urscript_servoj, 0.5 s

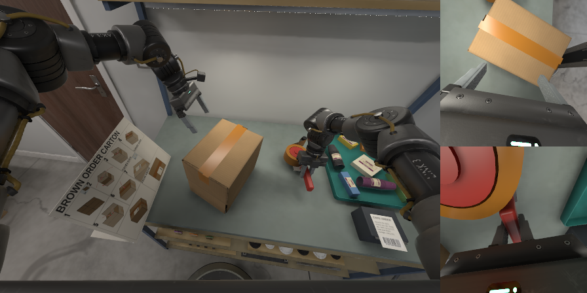R joints 80 25 -130 47 -65 32 -58, 539 -398 902, -31 3 -95, -10 -100 0, 22. L joints 107 15 -116 71 -52 43 50, 609 72 1181, -15 -44 -88, -95 31 0, 109. Torso joints 895. Base. Head 0 49. Camera 127 -1 1587, 65 0 -76, 0 -100 0
servoj([1.4008, 0.4327, -2.2756, 0.8229, -1.1432, 0.5515, -1.0152]) # right
rq_move(204) # right
servoj([1.8661, 0.2574, -2.0242, 1.2403, -0.9075, 0.7485, 0.8753]) # left
rq_move(3) # left
set_torso([0.895])
set_base([0.000, 0.000, 0.0000])
set_head([-0.0014, 0.8610])

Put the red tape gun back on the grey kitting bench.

servoj([1.3116, 0.3569, -2.3419, 0.6498, -1.0871, 0.6385, -1.0465]) # right
rq_move(116) # right
servoj([1.8647, 0.2552, -2.0264, 1.2347, -0.9070, 0.7518, 0.8728]) # left
